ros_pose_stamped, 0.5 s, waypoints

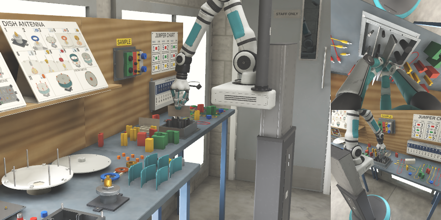R 428 9 143, 7 7 -99, 50 86 10, 5, tips 0 -15 146, 5 -2 150, 6 9 148, -4 4 150, -12 -7 146. Base. Camera -515 1938 540, 46 -87 -19, -88 -47 0
pose: {position: {x: 0.4278, y: 0.0092, z: 0.1432}, orientation: {x: 0.262, y: 0.964, z: 0.044, w: 0.027}}
gripper: {position: 0.0050}
thumb: {thumb_x: 0.0000, thumb_y: -0.0150, thumb_z: 0.1460}
index: {index_x: 0.0054, index_y: -0.0021, index_z: 0.1500}
middle: {middle_x: 0.0060, middle_y: 0.0087, middle_z: 0.1477}
ring: {ring_x: -0.0040, ring_y: 0.0043, ring_z: 0.1501}
little: {little_x: -0.0120, little_y: -0.0065, little_z: 0.1458}
base: {forward: 0.0000, left: 0.0000, turn_left: 0.000}

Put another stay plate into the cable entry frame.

pose: {position: {x: 0.4238, y: 0.0080, z: 0.1142}, orientation: {x: 0.261, y: 0.964, z: 0.039, w: 0.021}}
gripper: {position: 0.0069}
thumb: {thumb_x: 0.0000, thumb_y: -0.0038, thumb_z: 0.1399}
index: {index_x: -0.0185, index_y: 0.0049, index_z: 0.1350}
middle: {middle_x: -0.0065, middle_y: -0.0087, middle_z: 0.1335}
ring: {ring_x: 0.0109, ring_y: -0.0156, ring_z: 0.1351}
little: {little_x: 0.0010, little_y: 0.0044, little_z: 0.1368}
base: {forward: 0.0001, left: 0.0000, turn_left: 0.000}
